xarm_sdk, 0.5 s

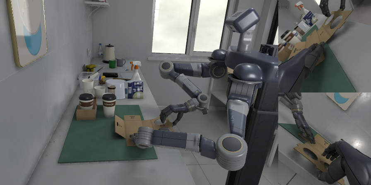R 355 23 46, 50 18 -85, 79 30 53, 46, tips 15 16 124, 21 78 125, 4 77 125, -12 78 122, -27 80 109. L 474 221 -25, 4 -19 -98, -17 96 -20, 30, tips 56 -104 74, 27 -144 96, 5 -155 100, -17 -145 97, -40 -123 85. Base. Camera 437 1084 584, 8 -94 -33, -99 -10 6
right.set_servo_cartesian([355.3, 22.5, 46.2, 148.1, 0.2, 110.5])
right.set_gripper_position(411)
right.move_thumb(14.6, 16.0, 124.1)
right.move_index(21.0, 77.7, 125.3)
right.move_middle(4.0, 77.2, 124.9)
right.move_ring(-12.4, 78.2, 121.8)
right.move_little(-27.4, 80.3, 109.3)
left.set_servo_cartesian([474.4, 221.1, -25.2, -168.5, 0.6, -169.8])
left.set_gripper_position(269)
left.move_thumb(55.5, -104.0, 74.1)
left.move_index(26.8, -143.8, 96.3)
left.move_middle(4.5, -155.0, 100.3)
left.move_ring(-17.4, -144.6, 96.8)
left.move_little(-39.8, -122.6, 84.9)
base.move(0.0, 0.0, 0.0)

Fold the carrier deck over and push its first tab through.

right.set_servo_cartesian([367.7, 23.4, 65.4, 149.2, 0.1, 110.5])
right.set_gripper_position(677)
right.move_thumb(15.7, -2.0, 123.9)
right.move_index(21.0, 90.7, 125.3)
right.move_middle(4.1, 91.2, 124.9)
right.move_ring(-12.4, 91.2, 121.8)
right.move_little(-27.4, 92.3, 108.3)
left.set_servo_cartesian([474.1, 220.6, -29.6, -170.3, -0.1, -170.4])
left.set_gripper_position(259)
left.move_thumb(56.2, -104.2, 74.2)
left.move_index(26.9, -143.2, 97.1)
left.move_middle(4.4, -152.0, 100.3)
left.move_ring(-17.4, -143.5, 98.0)
left.move_little(-39.4, -122.8, 85.6)
base.move(0.1, 0.0, 0.0)
